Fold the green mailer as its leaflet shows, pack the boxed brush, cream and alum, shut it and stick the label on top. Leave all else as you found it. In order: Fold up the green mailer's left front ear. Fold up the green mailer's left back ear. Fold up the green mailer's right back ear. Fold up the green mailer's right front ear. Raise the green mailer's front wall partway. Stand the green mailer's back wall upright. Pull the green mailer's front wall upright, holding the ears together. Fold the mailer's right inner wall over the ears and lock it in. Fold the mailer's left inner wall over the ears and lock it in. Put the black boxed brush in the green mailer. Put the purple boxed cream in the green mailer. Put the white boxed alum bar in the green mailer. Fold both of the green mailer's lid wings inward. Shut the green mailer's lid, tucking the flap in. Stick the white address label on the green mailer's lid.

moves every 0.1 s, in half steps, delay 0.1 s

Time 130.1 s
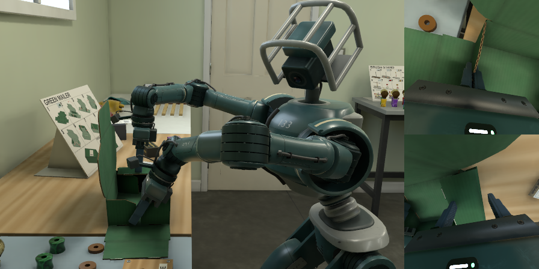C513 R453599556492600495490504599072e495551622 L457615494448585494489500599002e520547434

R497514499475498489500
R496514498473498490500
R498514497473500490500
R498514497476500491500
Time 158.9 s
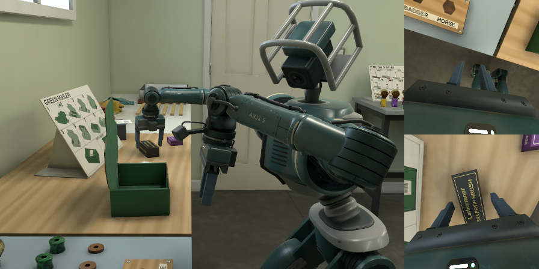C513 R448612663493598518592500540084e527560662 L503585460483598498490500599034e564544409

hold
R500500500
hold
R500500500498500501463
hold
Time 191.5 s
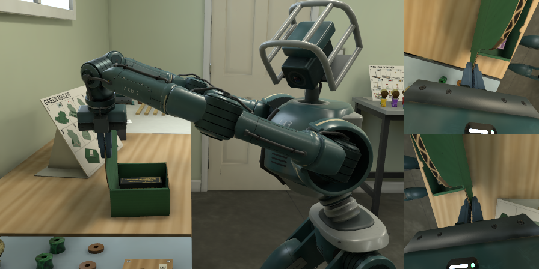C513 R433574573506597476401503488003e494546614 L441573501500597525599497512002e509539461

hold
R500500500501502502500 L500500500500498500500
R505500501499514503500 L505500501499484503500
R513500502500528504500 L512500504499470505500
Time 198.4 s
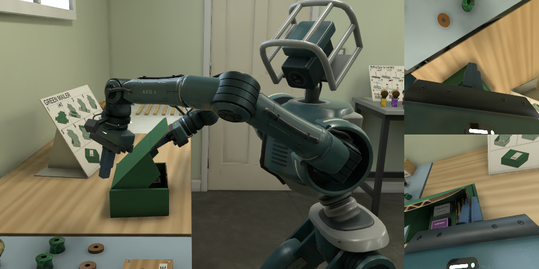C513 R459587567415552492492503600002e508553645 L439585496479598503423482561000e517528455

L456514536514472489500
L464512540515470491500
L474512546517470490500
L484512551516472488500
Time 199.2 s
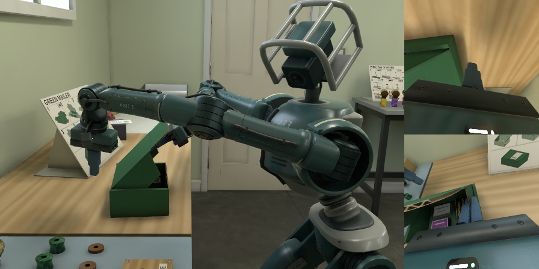C513 R459587567415552492492503600002e508553645 L429591518493598520402489516000e504544480

L499514561517472490500
L501518560516472488500
L504532549513476490500
L507544535510484494500
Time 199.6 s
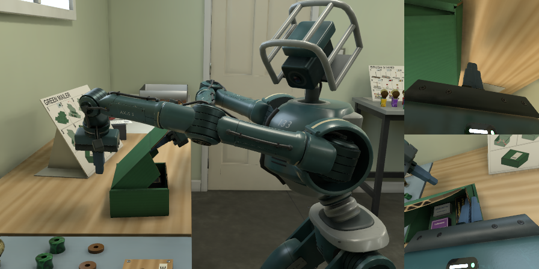C513 R459587567415552492492503600002e508553645 L430595531496595531400498493000e503550489

L510552520505492497500
L511552507
L507534500
hold
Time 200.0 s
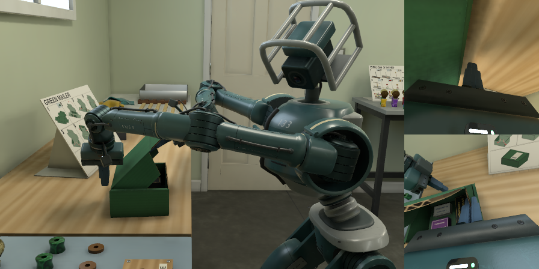C513 R459587567415552492492503600002e508553645 L432605535496594534401500488000e502553484

hold
hold
R498502501499500498520
hold
hold
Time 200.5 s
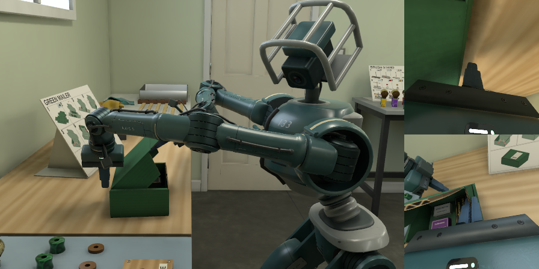C513 R459587567415552491492504600008e509553646 L432606535496594534401500488000e502553483

hold
R500500500
hold
R508492502501500495500
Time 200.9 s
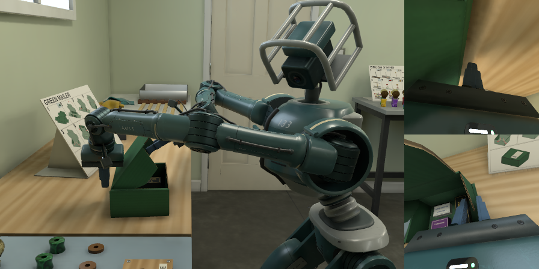C513 R459587567416553491492504600022e509553646 L432606534496594534401500488000e502553483

R524480504503498486500
R534470505504498479500
R536466506504498476500
R528474504504498484500
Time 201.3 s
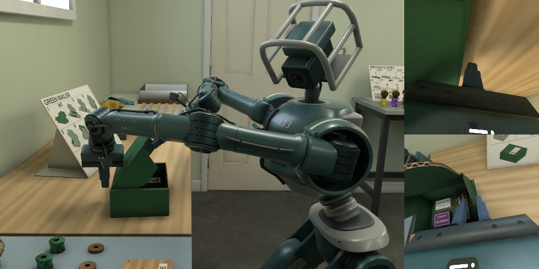C513 R464583567422563492491503600022e510549646 L432606535496594534401500488000e502553483

R513490502
R501498502501500497500
hold
R500500500
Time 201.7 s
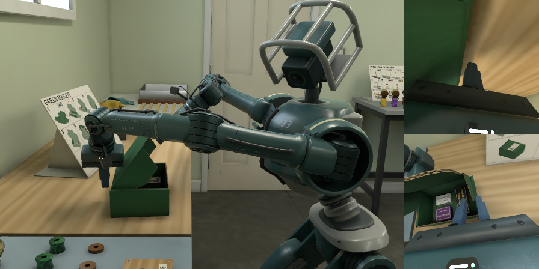C513 R467580568426567492491502600022e512547647 L432606535496594534401500488000e502553484

R499500517500500493478
R497500546504498479500
R500498563508496470500e543500540
R509500562507496465500
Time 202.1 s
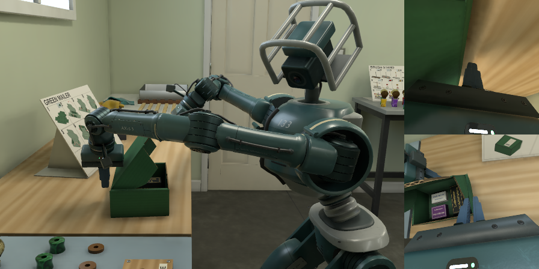C513 R467580575434575492490501599004e515548650 L432606534496594533401500488000e502553484

R527500549507498465500 L503506501
R547502532507500465500 L505518501
R564502513504500465500 L505526501
R573504501504500465500 L503530501
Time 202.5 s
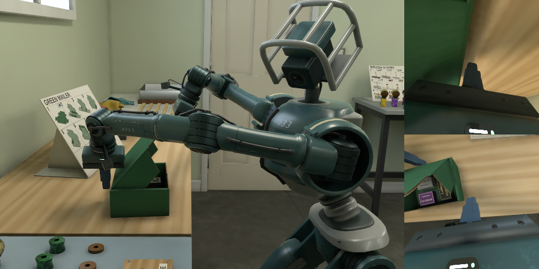C513 R475580584456590495488500599000e521547655 L433607535496594533401500488000e502553483

R569502482506500464500 L500530500
R554496458506500464500 L498528501
R536490436504500465500e450462437 L496524500
R524486423504500465500
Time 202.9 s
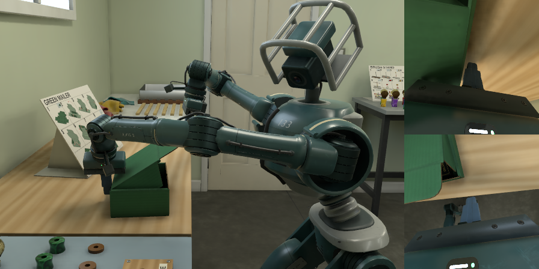C513 R488580577482598498488500599000e517544651 L433611535497594533401501488000e501555482

R519486419504500465500
R518486414504500465500
R518486414504500465500
R517486415504500465500 L498508501
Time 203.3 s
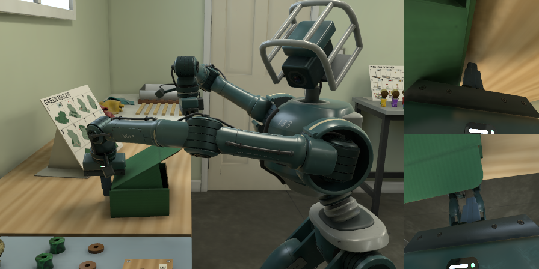C513 R493576559510600502488500599000e504537632 L433612535497594533401501488000e501555482

R518486417504500465500e469492406
R520484416503500466500
R513488436503500475500
R506496471
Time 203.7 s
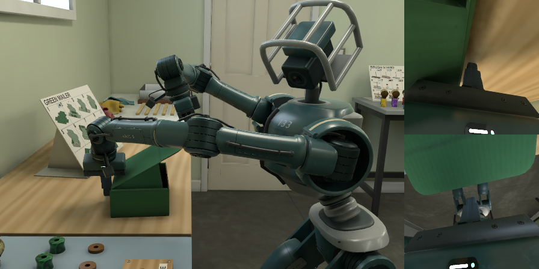C513 R496572539537593505488500599000e496536607 L433612535497594533401501488000e501556482

R501500495499502498500
hold
hold
R498500501
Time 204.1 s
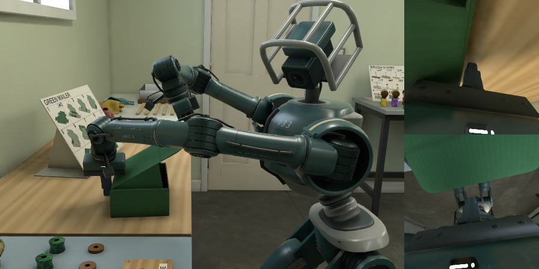C513 R497572539538592504488500599000e496536606 L433612535497594533401501488000e501556482

hold
R497500502
hold
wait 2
R475496494
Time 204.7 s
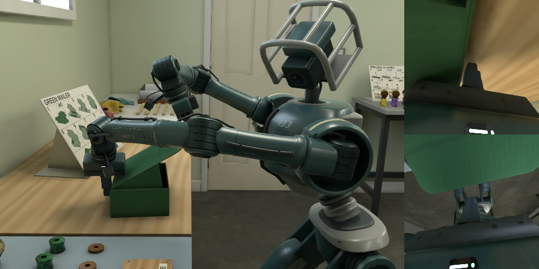C513 R496572539538592504488500599000e496536607 L433612535497594533401501488000e501556482

R456494489500498500500
R465506493
R485520498
R493524500
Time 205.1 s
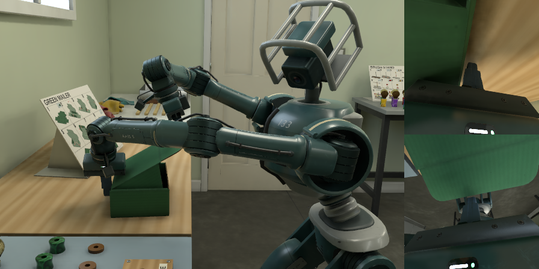C513 R490573538538592505487500599000e495537603 L433612535497594533401501488000e501556482

R496522500
R496526500
R493532500
R489530497 L501506502
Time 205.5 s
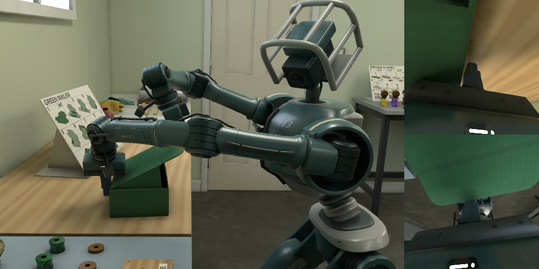C513 R490578538538592505487500599000e494540604 L433612534497594533401501488000e501556482

R489526497
R487526498e498504501 L502504503
R486526499 L503502505
R481526500 L506500506
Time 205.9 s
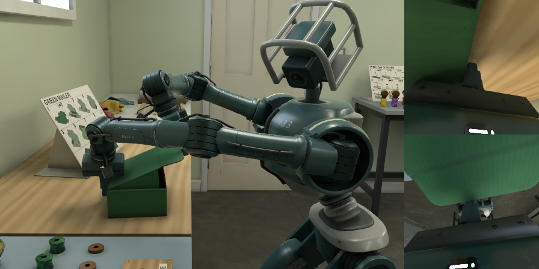C513 R490582537539592505487500599000e493542604 L432612534496594533401500488000e501556482

R477528500 L509498507
R474528499 L510496508502502499500
R471526499
R467528496 L508498509
